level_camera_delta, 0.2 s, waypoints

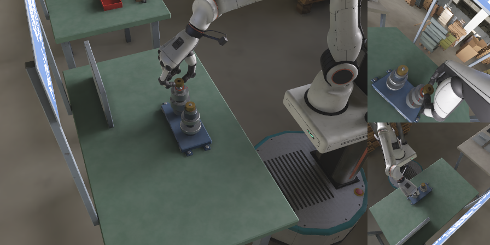R -34 943 1004, 0 100 1, -86 1 -51, 15, tips 25 41 154, 25 91 156, 9 64 89, -14 61 79, -31 59 72. Base. Camera 1111, -1 76 66, 100 2 0

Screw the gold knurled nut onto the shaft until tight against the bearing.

R501500500500532499486t501507498i501493498m500499500r500500500l501500500 B500500500
